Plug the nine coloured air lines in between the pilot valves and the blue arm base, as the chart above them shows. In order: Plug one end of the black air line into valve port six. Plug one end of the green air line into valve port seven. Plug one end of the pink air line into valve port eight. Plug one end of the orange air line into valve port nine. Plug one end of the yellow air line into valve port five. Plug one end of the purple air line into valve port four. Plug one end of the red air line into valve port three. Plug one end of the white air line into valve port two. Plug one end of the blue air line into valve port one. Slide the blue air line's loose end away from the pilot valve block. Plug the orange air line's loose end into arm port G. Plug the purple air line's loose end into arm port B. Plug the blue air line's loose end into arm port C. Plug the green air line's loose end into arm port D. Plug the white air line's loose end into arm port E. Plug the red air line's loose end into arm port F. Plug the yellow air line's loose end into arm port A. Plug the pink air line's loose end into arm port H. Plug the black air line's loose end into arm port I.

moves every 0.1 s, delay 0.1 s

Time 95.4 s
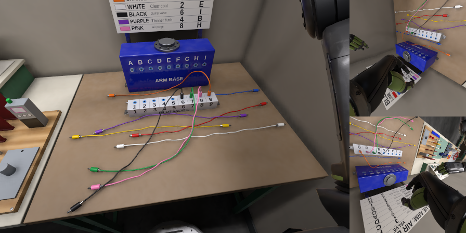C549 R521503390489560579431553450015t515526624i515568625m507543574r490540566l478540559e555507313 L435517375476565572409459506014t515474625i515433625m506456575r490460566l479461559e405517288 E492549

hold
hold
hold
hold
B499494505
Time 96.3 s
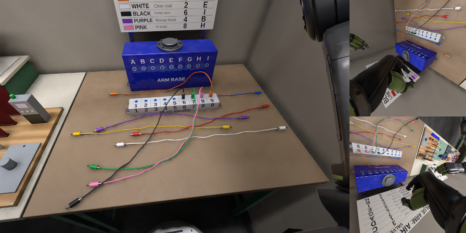C549 R521503390489560579432554450015t515526624i515568625m507543574r490540566l478540559e559508314 L436517376476565572409460506014t515474625i515433625m506456575r490460566l479461559e408516289 E492549

B496445551
B496447549
B496453544
B497464534
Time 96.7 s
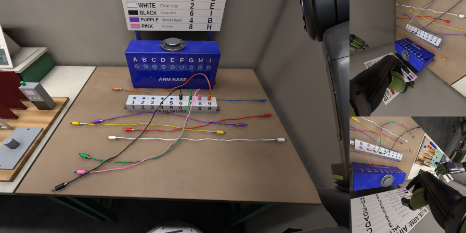C549 R521503390488560579431553450015t515526624i515568625m507543574r490540566l478540559e555508314 L436517376476564573409459506014t515474625i515433625m506456575r490460566l479461559e404516289 E492549

B498477522
hold
hold
hold
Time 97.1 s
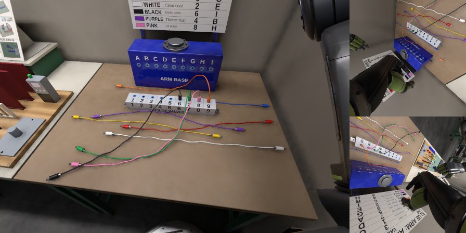C549 R520504390489560579431553450015t515526624i515568625m507543574r490540566l478540559e554508314 L435517376476565572409459506014t515474625i515433625m506456575r490460566l479461559e403517288 E492549

hold
hold
hold
hold
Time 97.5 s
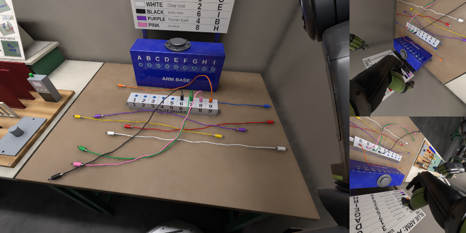C549 R521503390489560579431553450015t515526624i515568625m507543574r490540566l478540559e557508314 L436517375476565572409459506014t515474625i515433625m506456575r490460566l479461559e406516288 E492549

hold
hold
hold
L499504498500498499500
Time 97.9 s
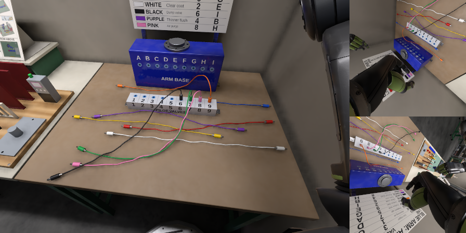C549 R521503390489560579431553450015t515526624i515568625m507543574r490540566l478540559e556508314 L436517375476565572409459506014t515474625i515433625m506456575r490460566l479461559e405516288 E492549

L498510497499494497500
L494518496499490495500
L490524495499487494500
L488529495498484493500
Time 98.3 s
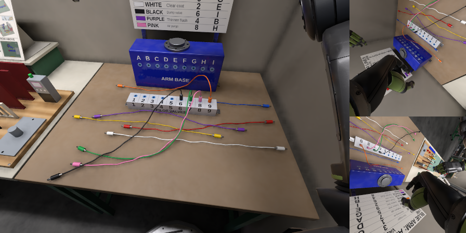C549 R521503390489560579431553450015t515526624i515568625m507543574r490540566l478540559e556508314 L434522375473566570407463499014t515474625i515433625m506456575r490460566l479461559e401519287 E492549

L489530495498483492500
L489531495498484491500
L489530494498484492500e484515490
L489530494498483492500e485513489
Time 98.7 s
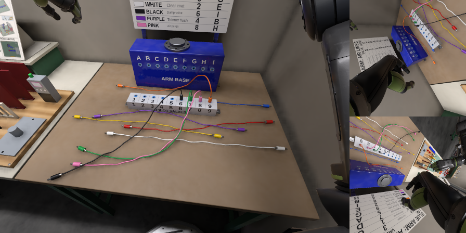C549 R521503390489560579431553450015t515526624i515568625m507543574r490540566l478540559e557508314 L429535373465572560406473478014t515474625i515433625m506456575r490460566l479461559e393527283 E492549

L489530495498483492500e486513488
L489531495498484492500
L489531495498484492500
L489530495498483492500
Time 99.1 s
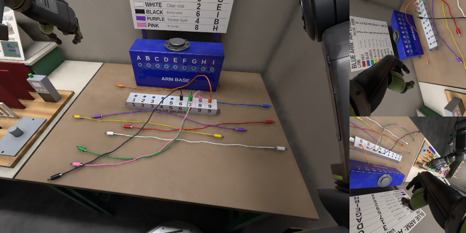C549 R521503390489560579431553450015t515526624i515568625m507543574r490540566l478540559e557508314 L423549371460578548412483456014t515474625i515433625m506456575r490460566l479461559e387533278 E492549

L488530495498483492500
L488530495498484492500
L489530495499484492500
L489530495499483492500
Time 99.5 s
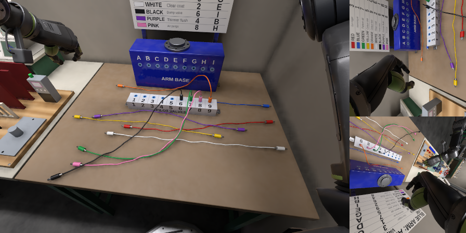C549 R521503390489560579431553450015t515526624i515568625m507543574r490540566l478540559e557508314 L418563368460584536424491436014t515474625i515433625m506456575r490460566l479461559e383539274 E492549

L488530495498483493500
L488530495498484493500
L488530495498484492500e496508494
L488530495498483492500
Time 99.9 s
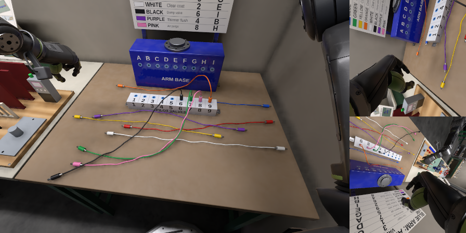C549 R521503390489560579431553450015t515526624i515568625m507543574r490540566l478540559e557508314 L413576366462590524442497419014t515474625i515433625m506456575r490460566l479461559e380545271 E492549

L487530495498483492500
L488531495498483492500
L488530495498484492500
L488530495498484493500
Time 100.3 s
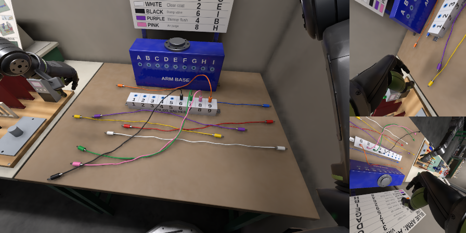C549 R521503390489560579431553450015t515526624i515568625m507543574r490540566l478540559e556508314 L407590364470595512464500407014t515474625i515433625m506456575r490460566l479461559e378549268 E492549

L488530495499485494500
L492529496499488495500
L495527497499492496500
L498520498500496498500
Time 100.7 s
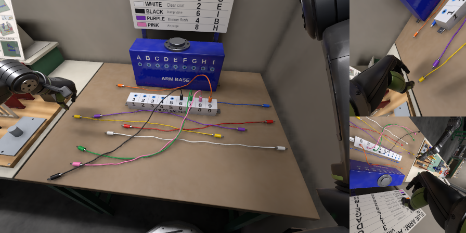C549 R521503390489560579431553450015t515526624i515568625m507543574r490540566l478540559e556508314 L402603362477597504485500401014t515474625i515433625m506456575r490460566l479461559e377554267 E492549

L500512499
L501504499
hold
hold
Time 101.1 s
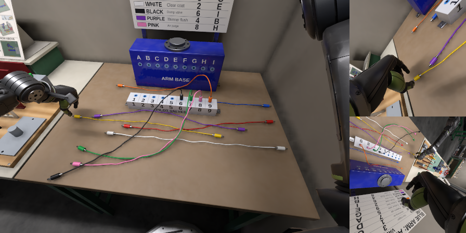C549 R521503390489560579431553450015t515526624i515568625m507543574r490540566l478540559e556508314 L402610362479598503488500401014t515474625i515433625m506456575r490460566l479461559e378556266 E492549

hold
hold
hold
L502498500
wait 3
L502501499500500504500
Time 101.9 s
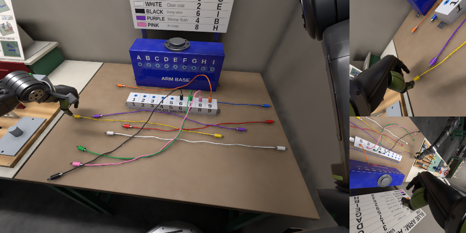C549 R521503390489560579431553450015t515526624i515568625m507543574r490540566l478540559e556508314 L402610362479598503488500401014t515474625i515433625m506456575r490460566l479461559e378556267 E492549

L504503498501501509500
L506505498502501513500e504500507
L506506498502501516500e506500510
L507507498502501518500e508502513
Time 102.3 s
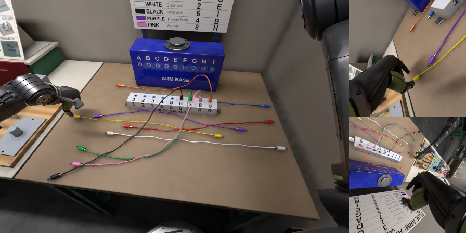C549 R521503390489560579431553450015t515526624i515568625m507543574r490540566l478540559e556508314 L402612362468595504487500401014t515474625i515433625m506456575r490460566l479461559e379557268 E492549

L507509498502501518500
L506509498503501518500
L505509498503500518500
L504510499502500517500
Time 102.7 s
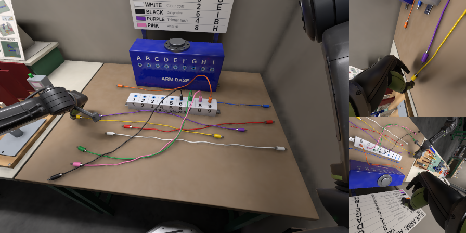C549 R521504390489560579431553450015t515526624i515568625m507543574r490540566l478540559e557509314 L404616362445583508486500401014t515474625i515433625m506456575r490460566l479461559e382559273 E492549

L503510499502500514500
L502509499501500509500
L501506499
L500503499500500501500
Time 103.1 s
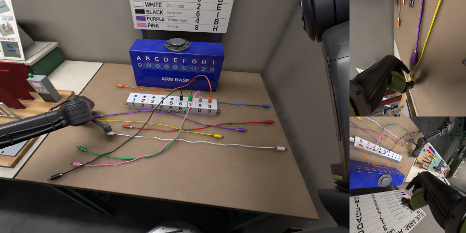C549 R521503390489560579431553450015t515526624i515568625m507543574r490540566l478540559e557509314 L404620362430570510486500401014t515474625i515433625m506456575r490460566l479461559e385562278 E492549

hold
hold
hold
Lt501494500i500504501
Li500504500
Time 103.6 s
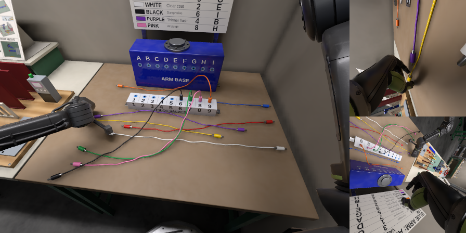C549 R521503390489560579431553450015t515526624i515568625m507543574r490540566l478540559e557509314 L404620362429570510486500401014t514473624i515433625m506456575r490460566l479461559e386563278 E492549

Lt501494500i501505500
Lt501495500i501507500
Lt501495500
Lt501495500i501507500
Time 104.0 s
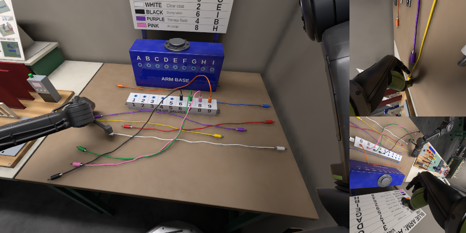C549 R521503390489560579431553450015t515526624i515568625m507543574r490540566l478540559e557509314 L404620362429570510486500401006t515468625i515436626m506456574r490460566l479461559e386563278 E492549

Lt500495500i501509499
Lt500498500i501506499
Lt501489496i502515495m500500498r500500498l500500499
Lt503478491i505524490m500500497r500500497l500500498
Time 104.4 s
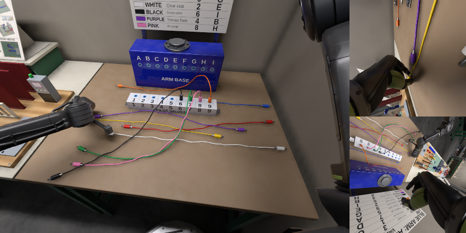C549 R521503390489560579431553450015t515526624i515568625m507543574r490540566l478540559e556509314 L404620362429570510486500401002t515465625i515439627m506456574r490460566l479461559e386563278 E492549

Lt504471486i506530485m500500497l501500497
Li506529486m500500497r500500497
Lt503471487i506530486m500500497r500500497l501499497
Lm500500497r500500497
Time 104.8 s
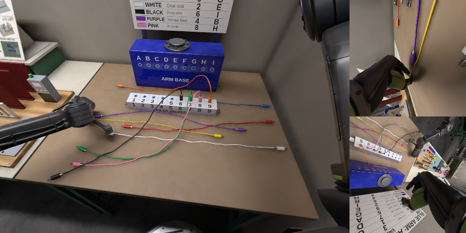C549 R521503390489560579431553450015t515526624i515568625m507543574r490540566l478540559e557509314 L404620362429570510486500401000t515463624i516441626m506456571r490460563l479461557e386563278 E492549

Lt503472488m500500497r500500497l500500498
L500500498m500500497r500500497l500500498
L500496498
L500490498i506531485m500500497r500499497l500499498
